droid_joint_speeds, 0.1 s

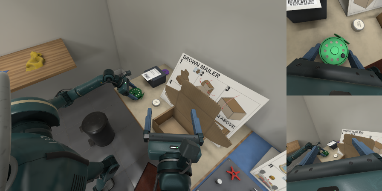R joints 47 34 -16 135 -118 65 14, 439 -74 1178, 63 77 -9, 78 -63 5, 110. L joints 17 48 -9 107 -120 72 -9, 516 310 850, 55 -32 -77, -49 -87 1, 86. Torso joints 336. Base. Camera 279 -202 1502, 32 55 -77, 83 -55 -5

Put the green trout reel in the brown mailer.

[0.21, 0.26, -0.04, -0.56, 0.80, 0.19, -0.85, 0.00, 0.45, -0.02, -0.16, 0.12, 0.18, 0.36, 0.08, 0.31, -0.001, 0.000, 0.000, 0.00]
